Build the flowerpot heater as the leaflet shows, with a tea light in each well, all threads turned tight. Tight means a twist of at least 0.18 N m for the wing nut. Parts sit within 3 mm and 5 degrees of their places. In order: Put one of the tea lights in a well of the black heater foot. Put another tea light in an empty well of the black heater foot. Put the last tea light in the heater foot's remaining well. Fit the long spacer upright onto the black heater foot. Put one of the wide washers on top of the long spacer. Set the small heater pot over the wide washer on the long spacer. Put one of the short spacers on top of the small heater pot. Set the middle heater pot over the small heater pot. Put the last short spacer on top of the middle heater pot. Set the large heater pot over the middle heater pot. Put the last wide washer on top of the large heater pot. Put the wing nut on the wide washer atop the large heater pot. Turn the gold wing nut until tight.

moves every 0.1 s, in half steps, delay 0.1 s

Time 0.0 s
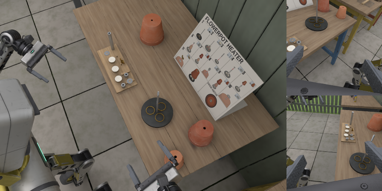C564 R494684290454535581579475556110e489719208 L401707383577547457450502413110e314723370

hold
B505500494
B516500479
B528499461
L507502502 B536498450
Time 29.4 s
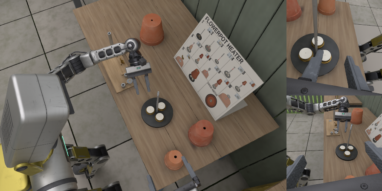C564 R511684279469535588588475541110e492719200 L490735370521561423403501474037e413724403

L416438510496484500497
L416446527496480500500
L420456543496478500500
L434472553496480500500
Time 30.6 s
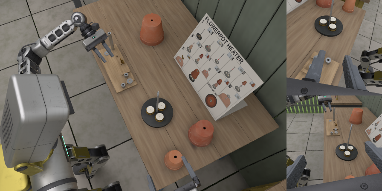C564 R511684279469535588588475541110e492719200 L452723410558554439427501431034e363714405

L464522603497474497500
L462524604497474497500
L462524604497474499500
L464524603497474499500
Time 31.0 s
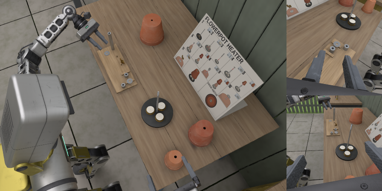C564 R511684279469535588588475541110e492719200 L444728433570551451442501418034e362716404

L464524603497474499500
L465524599497476499500
L470520584499480498500
L478516562499484498500
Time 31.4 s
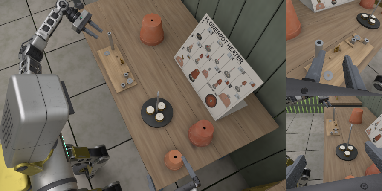C564 R511684279469535588588475541110e492719200 L436732455579549463458500409034e366711407

L487510539498490501500
L493506522498494501500
L497504510
hold
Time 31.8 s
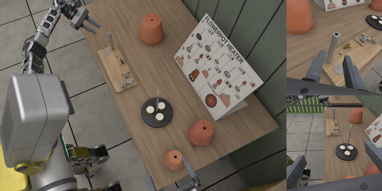C564 R511684279469535588588475541110e492719200 L433734462582548468464500407034e370709410

hold
L513520495
L526538490
L536552487
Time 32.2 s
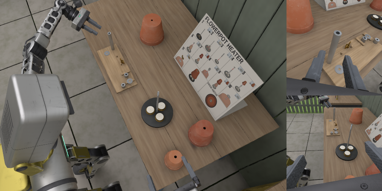C564 R511684279469535588588475541110e492719200 L435737462582548468464500407034e371710410

L537556486
L537550486
L534540487
L530528489
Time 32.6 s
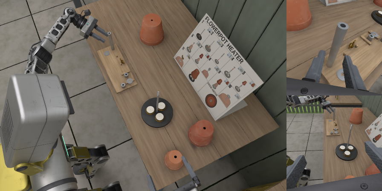C564 R511684279469535588588475541110e492719200 L443748459582548468464500407034e374716408

L528520489
L524514491
L521510492
L513506495
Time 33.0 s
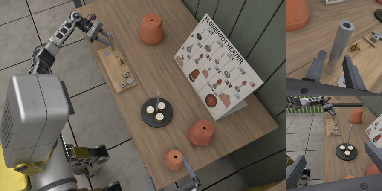C564 R511684279469535588588475541110e492719200 L449752456582548468464500407034e376719407

hold
L502502499
L500500500500500500474
hold
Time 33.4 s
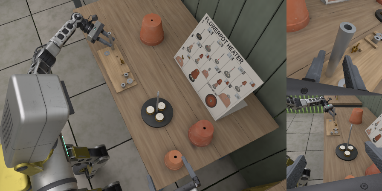C564 R511684279469535588588475541110e492719200 L450753456582548468464500407034e377720407

hold
hold
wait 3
L500476500
L501452497
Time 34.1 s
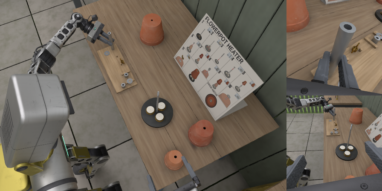C564 R511684279469535588588475541110e492719200 L450752456582548468464500407017e377720407

L502440495
L507438489500504500500
L518444463500510500500
L533452434500516500500
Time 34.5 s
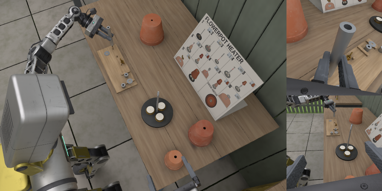C564 R511684280469535588588475541110e492719200 L451739454581549467462500408017e373716408

L540460419499520498500
L542460414499522498500
L543462411500522500500
L543462411500522500500
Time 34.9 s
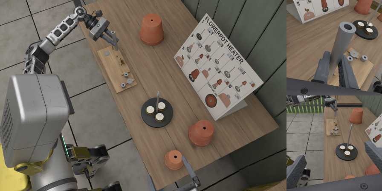C564 R511684280469535588588475541110e492719200 L460730436575549455448500414017e371715408

L542462412499522498500e521506505
L542460414499522498500e530508506
L542460414500522500500
L542460414500522500500
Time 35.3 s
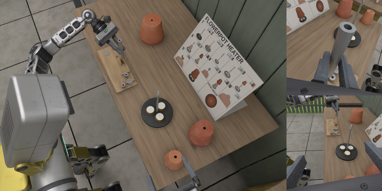C564 R511684280469535588588475541110e492719200 L470722416566549443435500424017e375715409

L542462414499522498500
L542462414497522499500
L542460414498522501500
L542460414500522500500
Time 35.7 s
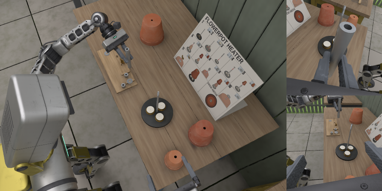C564 R511684280469535588588475541110e492719200 L479713397556548432423500436017e386716410

L542462414500522500500
L540462414500522500500
L541462416499522498500
L541462416499522498500
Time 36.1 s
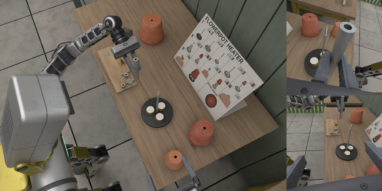C564 R511684280469535588588475541110e492719200 L489704377543549424413500451017e403716409

L539464421500520500500
L534468432500516500500
L523476453499510498500
L514488474499506498500
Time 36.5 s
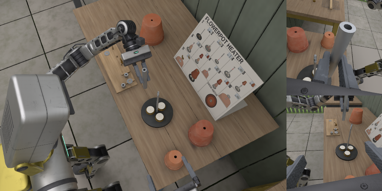C564 R511684279469535588588475541110e492719200 L497697361532549419407500464017e420714405

L505496490
L501498497
hold
hold
L518500497
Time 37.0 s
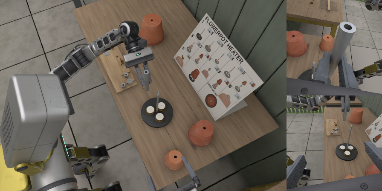C564 R511684279469535588588475541110e492719200 L498696359531548418406501465017e423713404

L538500492
L548502491
L546502491
L532504494
